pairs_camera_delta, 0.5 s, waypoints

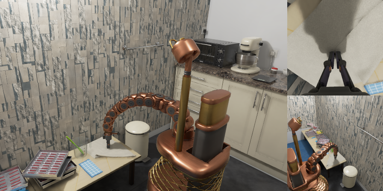R -314 453 2031, -5 93 37, 29 37 -88, 6. Camera 1196, 5 -93 -37

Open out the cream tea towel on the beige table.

position x=+1 y=+1 z=-3 rotation rx=+0.1 ry=-0.1 rz=+0.0 grip=-5
